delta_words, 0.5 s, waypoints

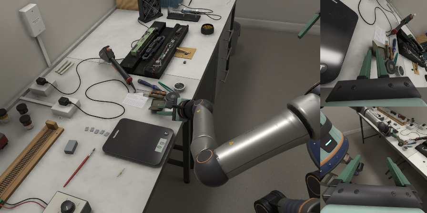R 483 532 863, -70 52 -49, -57 1 82, 80. L -52 764 798, -64 51 58, 13 -66 74, 13. Camera 796, -5 68 73, 100 7 0

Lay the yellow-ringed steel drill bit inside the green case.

R right 0 L right 16 up 15 near 18 tipaway 0 open 16
